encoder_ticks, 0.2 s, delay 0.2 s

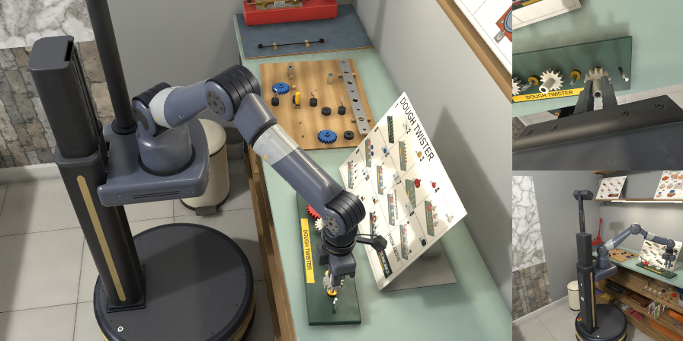R joints 52 60 49 0 72 -55, 435 -481 89, 0 0 -100, 5 -100 0, 15. Torso joints 503. Base. Camera 192 -1176 1162, 7 70 -71, 99 -12 -2
2641,2727,2603,2050,2862,1422,15,503,0,0,2048

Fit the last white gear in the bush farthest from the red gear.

2641,2735,2609,2050,2847,1422,11,503,0,0,2048
